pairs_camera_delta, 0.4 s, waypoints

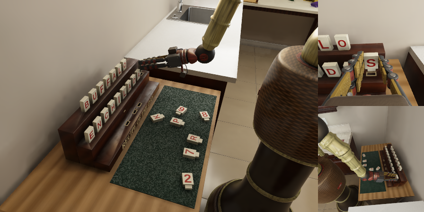R -63 -200 1094, -92 7 39, 29 -56 78, 33. Camera 645, 5 -80 -60

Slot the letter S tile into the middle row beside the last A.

position x=+1 y=+2 z=+0 rotation rx=-0.4 ry=-0.1 rz=+0.1 grip=-10
